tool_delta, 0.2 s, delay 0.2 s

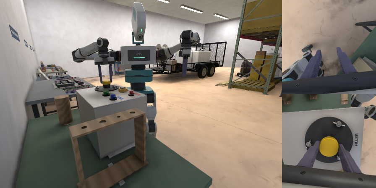R -253 173 929, 0 100 0, 91 0 41, 57. L 308 133 941, 0 100 0, -22 0 -98, 47. Base. Camera 522, 0 28 96, 100 2 0

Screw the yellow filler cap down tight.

R500500500500500597490 L500500500500500500500 B500500500
